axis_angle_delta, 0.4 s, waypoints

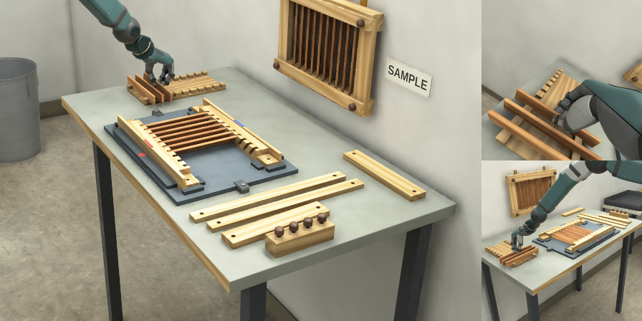R 735 252 25, 0 26 -97, 100 -1 0, 3, tips 15 39 124, 21 57 125, 4 56 125. Base. Camera -55 -1528 763, 46 76 -46, 86 -51 1

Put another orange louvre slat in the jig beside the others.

position: 0.0 -0.4 3.7; rotation: 0.25 0.66 -0.71 0.7; gripper: 0.0; thumb: 0.1 0.9 -0.3; index: 0.0 -0.6 -0.2; middle: 0.0 -0.4 -0.2
base: 0.0 0.0 0.0
